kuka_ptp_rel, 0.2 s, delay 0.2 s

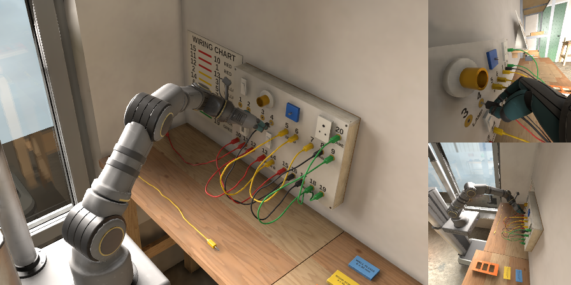R joints -13 40 19 78 100 -68 -8, 649 105 263, 79 0 -62, 0 -100 0, 1, tips 14 30 104, 13 49 105, 6 38 53. Torso joints 574. Base. Camera -183 -690 993, 52 64 -57, 77 -63 0

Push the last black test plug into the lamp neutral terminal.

PTP_REL {A1 0.05, A2 0.97, A3 0.05, A4 -1.91, A5 0.25, A6 0.08, A7 -1.37}
GRIP(0.4)
SET_thumb({thumb_x 0.7, thumb_y 5.6, thumb_z -3.5})
SET_index({index_x 1.5, index_y -5.1, index_z -4.0})
